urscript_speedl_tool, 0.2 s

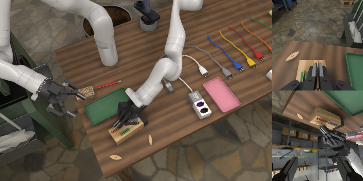R -269 755 373, 79 53 -31, 37 0 93, 73. L -119 879 347, -67 58 -47, -58 0 81, 3. Camera 1819, -5 87 50, 100 5 0

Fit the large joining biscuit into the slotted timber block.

speedl(in_tool([0.000, 0.000, 0.000, 0.00, 0.00, 0.00]), a=5) # right
rq_move(38) # right
speedl(in_tool([-0.019, 0.004, 0.009, 0.02, 0.03, -0.05]), a=5) # left
rq_move(255) # left
